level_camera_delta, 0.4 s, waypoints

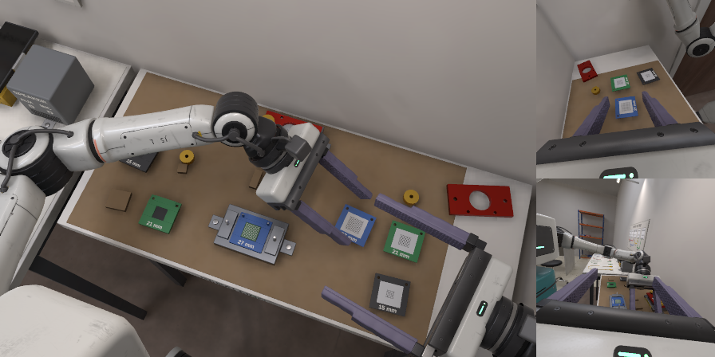R 91 616 158, -84 7 53, 53 1 85, 128. L 107 782 255, 68 65 -35, -45 0 -89, 76. Camera 844, -4 92 38, 100 4 0

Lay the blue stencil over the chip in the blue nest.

R500500500 L509514501500500499500
